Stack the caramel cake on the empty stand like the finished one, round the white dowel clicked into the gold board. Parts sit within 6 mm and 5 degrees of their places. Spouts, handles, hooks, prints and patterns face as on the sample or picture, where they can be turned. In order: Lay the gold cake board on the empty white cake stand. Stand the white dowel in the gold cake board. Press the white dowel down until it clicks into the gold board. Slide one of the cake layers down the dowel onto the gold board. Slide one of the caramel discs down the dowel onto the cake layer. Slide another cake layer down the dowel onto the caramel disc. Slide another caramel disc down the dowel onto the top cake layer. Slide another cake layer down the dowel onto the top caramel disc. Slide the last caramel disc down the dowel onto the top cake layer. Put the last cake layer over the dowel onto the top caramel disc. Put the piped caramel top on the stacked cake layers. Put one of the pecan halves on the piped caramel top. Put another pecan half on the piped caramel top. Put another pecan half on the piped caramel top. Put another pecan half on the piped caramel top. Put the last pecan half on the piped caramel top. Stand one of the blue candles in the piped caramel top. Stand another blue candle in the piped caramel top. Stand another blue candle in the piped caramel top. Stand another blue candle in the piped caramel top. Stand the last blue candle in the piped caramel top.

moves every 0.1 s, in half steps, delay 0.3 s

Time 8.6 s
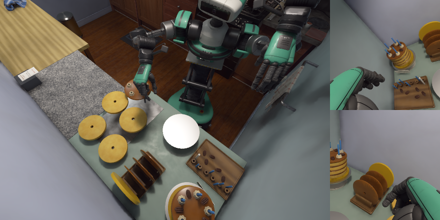C561 R485643348532588464447485416022t515522625i515572626m507544574r490540566l479539560e462649457 L580597339500600499534501594096t515512623i521394624m504394625r487393622l472396602e634613393

R500478497e516490491 L497478497501500499500e487480498
R500490497501500499500e515498492 L499490496e490492495
Re509504495 Le493502495
hold
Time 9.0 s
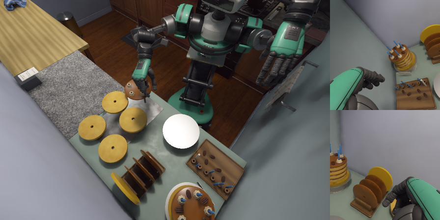C561 R485637348532588464447485416022t515522625i515572626m507544574r490540566l479539560e465645456 L580591338500600499534500594096t515512623i521394624m504394625r487393622l472396602e631607394

R499496499
hold
hold
B502500499
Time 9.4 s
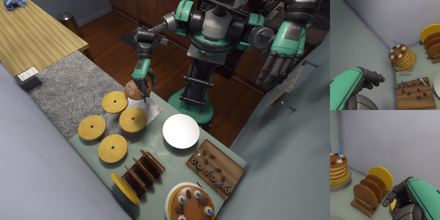C561 R485638348533588465447486416022t515522625i515572626m507544574r490540566l479539560e466646455 L580591338501600500534500594096t515512623i521394624m504394625r487393622l472396602e630608393

B506501497
B512502494
B518502491
L499502493501500501500 B523503488
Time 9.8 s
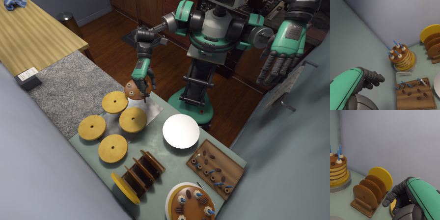C561 R485637348532588465447486416022t515522625i515572626m507544574r490540566l479539560e466646455 L579590338501600499534500594096t515512623i521394624m504394625r487393622l472396602e630608392

B528503486
R499500499 B532504484
B535504483
B537505482
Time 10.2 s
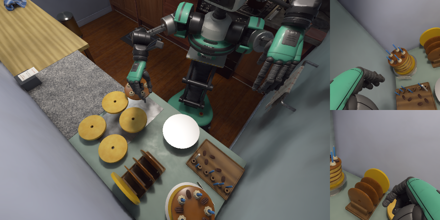C561 R478637342531588464444486418022t515522625i515572626m507544574r490540566l479539560e463646450 L572591329500600500537500593096t515512623i521394624m504394625r487393622l472396602e625608382

B538504481
B538504481
B538504481
B537505482
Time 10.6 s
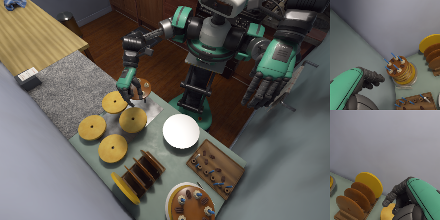C561 R467637332529588462440486421022t515522625i515572626m507544574r490540566l479539560e457646441 L561591314500600500542500591096t515512623i521394624m504394625r487393622l472396602e616608365

B534504483
B531504485
B527503486
B522503488
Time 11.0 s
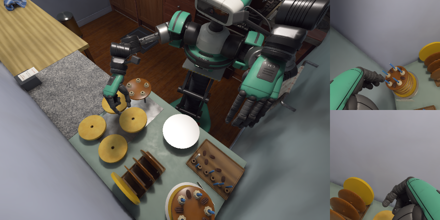C561 R456638323527588461436486424022t515522625i515572626m507544574r490540566l479539560e452646433 L548591300500600500547500588096t515512623i521394624m504394625r487393622l472396602e606608348

B517502491
B511501495
hold
hold
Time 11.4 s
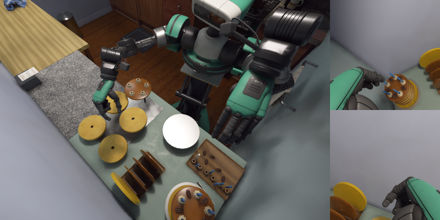C561 R448638318526588460434486427022t515522625i515572626m507544574r490540566l479539560e448646428 L539591292500600500550500587096t515512623i521394624m504394625r487393622l472396602e599608338

hold
hold
hold
hold
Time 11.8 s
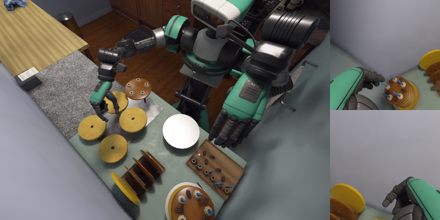C561 R447637318526588460433486427022t515522625i515572626m507544574r490540566l479539560e447646427 L539591292500600500550500587096t515512623i521394624m504394625r487393622l472396602e598608337

R497518476496504496500
R497536455490508492500
R495556432486512488500
R490566417482514486500
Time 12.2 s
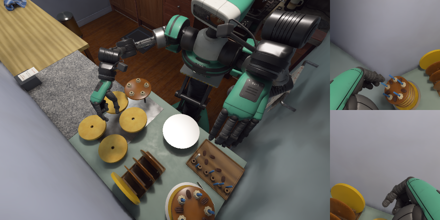C561 R447638316526587459432486428022t515522625i515572626m507544574r490540566l479539560e448646426 L538591292500600500550500587096t515512623i521394624m504394625r487393622l472396602e598608337

R488572409481514488500
R488574409479514489500
R487574412479514489500
R484578414479514492500
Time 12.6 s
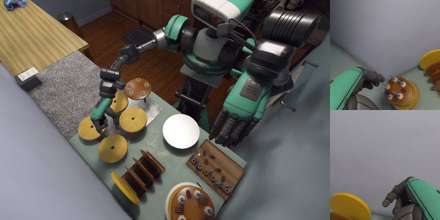C561 R445651300530580447425485435022t515522625i515572626m507544574r490540566l479539560e452653419 L539591292500600500550500587096t515512623i521394624m504394625r487393622l472396602e598608337

R481582420478514493500
R481586428478512496500
R483580445479510498500
R485566462482508500500
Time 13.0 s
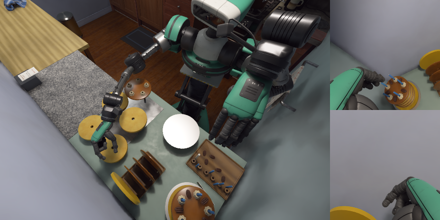C561 R442667282529569434419482444022t515522625i515572626m507544574r490540566l479539560e462659409 L539591292500600500550500587096t515512623i521394624m504394625r487393622l472396602e598608337

R490538482489506502500
hold
hold
R500498500
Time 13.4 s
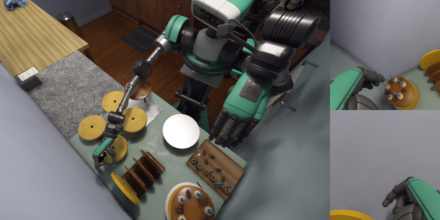C561 R439680273526561425416476451022t515522625i515572626m507544574r490540566l479539560e469663403 L539591291500600500550500587096t515512623i521394624m504394625r487393622l472396602e598608337

hold
hold
hold
hold
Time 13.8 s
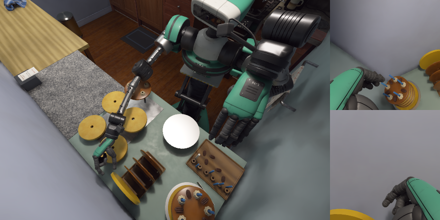C561 R439680273526561425416475451022t515522625i515572626m507544574r490540566l479539560e470663403 L539591292500600500550500587096t515512623i521394624m504394625r487393622l472396602e598608337

hold
R500496500
hold
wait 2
R504506496
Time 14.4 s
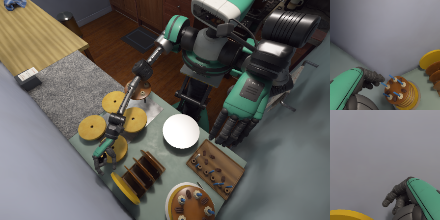C561 R439680272526561425416475452022t515522625i515572626m507544574r490540566l479539560e470663402 L539591292500600500550500587096t515512623i521394624m504394625r487393622l472396602e598608337

R510512491t500505500i500496500
R521522481t500507500i500494500 L501500499
R525528477499500499500t500507500i500494500
R524526479t500506500i500494500 L500500497
R516516485t500505500i500494500
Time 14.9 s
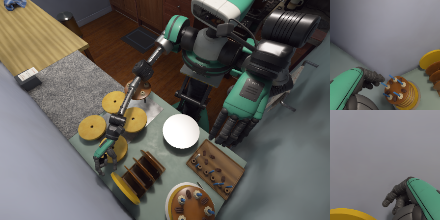C561 R440682271526561425416475451019t515524625i515571626m507544574r490540566l479539560e472663400 L539591292500600500550500587096t515512623i521394624m504394625r487393622l472396602e598608337

R507506493t500505500i501494500 L500498500
R501502499t500505500i501494500
Rt500505500i501494500
Rt500502499i500497499
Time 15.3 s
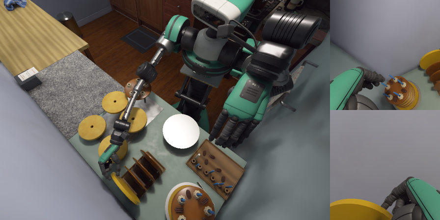C561 R445686267526560425416476451007t515531625i515563626m507544574r490540566l479539560e477662397 L539591291500600500550500587096t515512623i521394624m504394625r487393622l472396602e598608337

Rt500507497i501493497m500499499r500500499l500500499
Rt501513495i502488495m500500497r500500497l500500497
Rt501516495i502486495l501500497
Rt501514495m500500497r500500497
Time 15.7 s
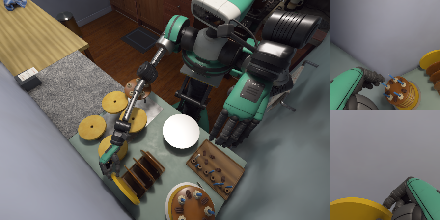C561 R445687267526560425416476452004t515533625i516560626m507544574r490540566l479539560e477662397 L539591291500600500550500587096t515512623i521394624m504394625r487393622l472396602e598608337

Rm500500497r500500497l501501497
Rm500500497
R500488500m500500497r500500497l500500498
R500476500m500500497r500500497l500500498
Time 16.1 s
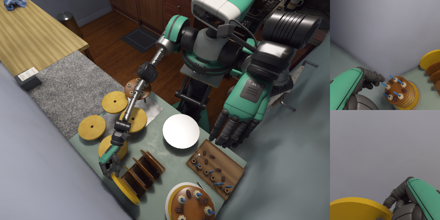C561 R445687267526560425416476451001t515535624i516559625m507544571r490540563l479539557e477662397 L539591291500600500550500587096t515512623i521394624m504394625r487393622l472396602e598608337

R501454501e483488508
R503436503500502503500m500500497r500501497l500501498e478484509
R507418507500504506500 L499498501
R516406512501506510500t503513496m500500497l500501498 L496498498
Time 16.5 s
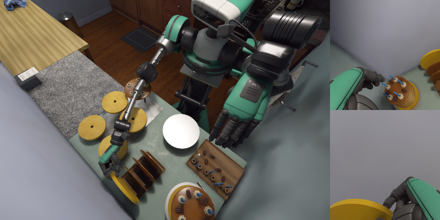C561 R445684267526560425416476452001t514535624i516559625m507544567r490540559l479540554e475661397 L539591291500600500550500587096t515512623i521394624m504394625r487393622l472396602e598608337

R526396523501508516500 L494500497500498503500
R535394530499510520500m500501498r499501499l500501499 L493500495498498504500
R543400539499510523500e473492521 L492502494497498506500
R549408542499508525500e475490520 L492500494496498504500
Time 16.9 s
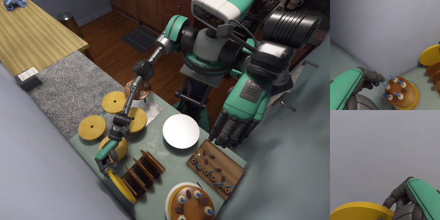C561 R447666269520562424416472454001t514535624i516558625m507544564r490541557l478541552e470658400 L538591291500600500550500587096t515512623i521394624m504394625r487393622l472396602e598607337

R551422548497504527500e475494523 L492500494497498506500
R555436552497500527500t504514496r500501500 L492500494497498506500
R561446561496496528500 L490500492497498506500
R566460567494494529500 L490502492
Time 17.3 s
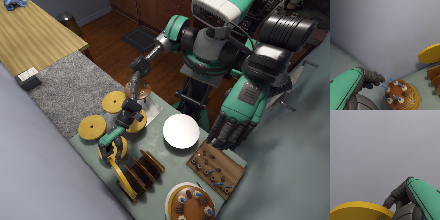C561 R455646277505563422419457460002t514535624i516558625m507545563r490542556l478542551e465657405 L536591289497600498548504587096t515512623i521394624m504394625r487393622l472396602e598609337

R573474574493490531500e469516544 L489502494498498504500
R578484580491486532500e466516549 L489500494497498506500
R579498585490482531500e466522558 L489500494495498507500
R579512585489478529500e469526564 L490500492495498507500
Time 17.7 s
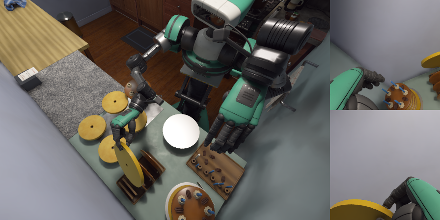C561 R467636290494559420430440461002t515535624i516558625m507545563r490543556l478542551e459659412 L534591287494600496547506588096t515512623i521394624m504394625r487393622l472396602e597609336

R579524585489476529500e472528571 L489500491497498506500
R578534583487474528500e476528575 L489500494497498506500
R575542583486470526500e480530580 L489500494497496506500
R574550582487468525500e482526581 L490502492496496504500
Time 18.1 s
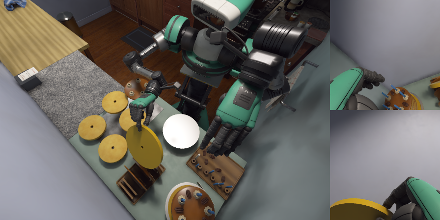C561 R483635307492551414451423459002t516535624i516558625m507545563r490543556l478542551e453664424 L532591286489599493545511588096t515512623i521394624m504394625r487393622l472396602e597611336

R570556577489468524500e487524581 L490502492496498504500
R569560573490466522500e493520582 L489500494497498506500
R567566568490464522500e497518581 L490500492497498506500
R565570566492464521500e501516575 L490502492497498506500
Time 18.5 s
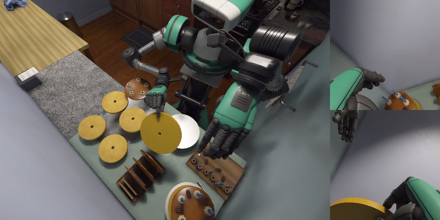C561 R499643324501542409474412460002t516534624i516558625m507545563r490543556l478542551e449670441 L529592284486599491543514589096t515512623i521394624m504394625r487393622l472396602e597612335

R559570560493466519500e504514567 L490502492497498506500
R553564552495468518500t501515495 L490500492497498506500
R539552537498476515500 L493500495
R524536521499484511500 L494500497499498501500
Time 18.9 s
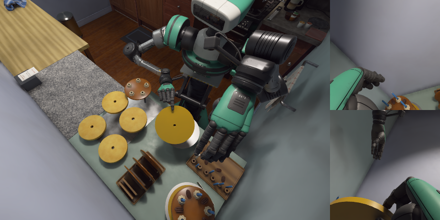C561 R513656339517537409497407462002t516534624i516558625m507545563r490543556l478542551e449673456 L527592282482598488541518589096t515512623i521394624m504394625r487393622l472396602e596613335

R511518509
hold
R500502500500498500500
hold
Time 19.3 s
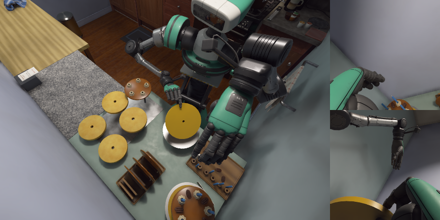C561 R520665346527537411511407465002t516535624i516558625m507545563r490543556l478542551e450675461 L525592281481597487540520590096t515512623i521394624m504394625r487393622l472396602e596613335

hold
hold
hold
R500508500
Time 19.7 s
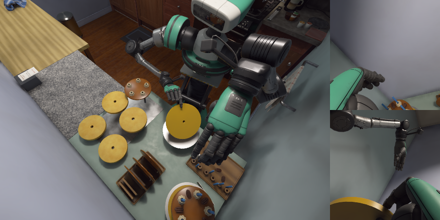C561 R520666346528537411512407465002t516535624i516558625m507545563r490543556l478542551e450675462 L525592281481597487540520590096t515512623i521394624m504394625r487393622l472396602e596613335

R499518501
R497534506
R495544513
R493550522
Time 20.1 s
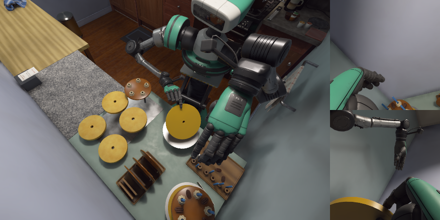C561 R520668346528537411512407465002t516535624i516558625m507545563r490543556l478542551e450676462 L525592281481597487540520590096t515512623i521394624m504394625r487393622l472396602e596613335

R491548529e503494533
R491544532
R491542529
R495544524
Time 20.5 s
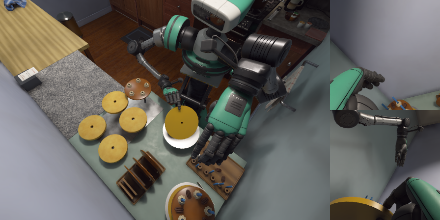C561 R519677350528537411512407465002t516535624i516558625m507545563r490543556l478542551e452677468 L525592281481597487540520590096t515512623i521394624m504394625r487393622l472396602e596613335

R495544518
R495542515
R496540514i502490497
R497538511
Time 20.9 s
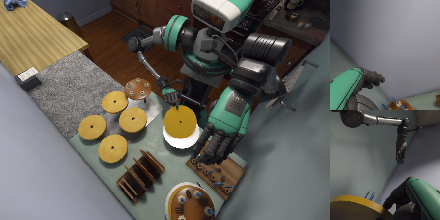C561 R517686355528537411512407465002t516534624i516557625m507545562r490543556l478542551e452675473 L525592281481597487540520590096t515512623i521394624m504394625r487393622l472396602e596613335

R497536508
R498536504
R500534503
R500532503
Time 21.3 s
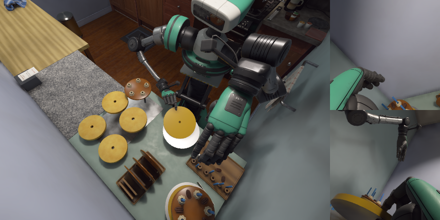C561 R516694358528537411512407465002t516533625i517555624m507545562r490543556l478542551e453676474 L525592281481597487540520590096t515512623i521394624m504394625r487393622l472396602e596613335

R498530504i501493497
R500522503
R499514501t500513496i500495499
R499506501t500504499i500498500
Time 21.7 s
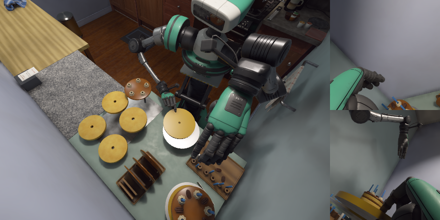C561 R516701359528536411512407466003t516532625i517555624m507545562r490543556l478542551e454678473 L525592281481597487540520590096t515512623i521394624m504394625r487393622l472396602e596613335

Rt500499500i500500501
Rt500499500i500501500
Rt500499500i500502500
Rt500499500i500502500
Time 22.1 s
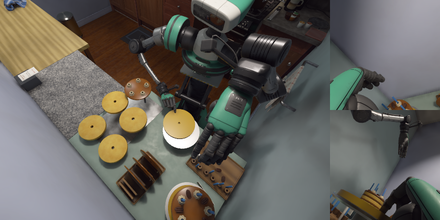C561 R516703359528536411512407466005t516530626i516555624m507545562r490543556l478542551e454678473 L525592281481597487540520590096t515512623i521394624m504394625r487393622l472396602e596613335

Rt500495499i500506500m500500502r500499501l500499501
Rt500494499i499512501r500497503l500500503
Rt500496499i499510501m500499507r500498506l500499504
Ri499505501m499498508l501497504
